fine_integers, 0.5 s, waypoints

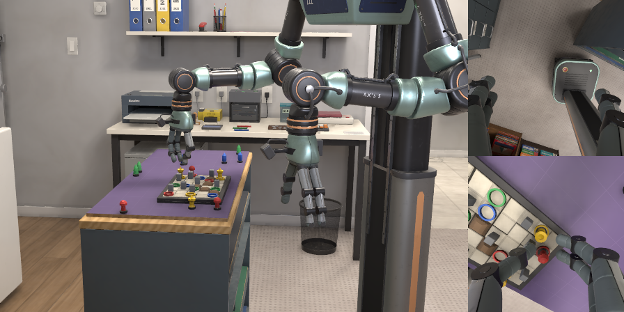R 393 -380 87, 2 -3 -100, 35 -93 4, 25, tips 0 -22 145, 12 21 147, -12 21 147. L 302 301 128, 0 0 -100, 0 -100 0, 126, tips 0 75 145, 12 -74 147, -12 -74 147. Base. Camera 748 1300 464, -29 -93 -21, -96 30 1
39312,-37958,8666,30555,5606,159,2550,0,-2173,14540,1151,2096,14671,-1152,2077,14669,30219,30058,12783,-31414,-5,37,12610,0,7514,14545,1152,-7408,14653,-1151,-7409,14653,0,0,0

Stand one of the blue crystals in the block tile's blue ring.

34741,-56756,8291,31070,1300,11,2578,0,-2183,14537,1152,2152,14664,-1152,2130,14659,30221,29984,12813,-31407,-5,18,12610,0,7516,14543,1152,-7410,14652,-1151,-7410,14652,-5,-9,2
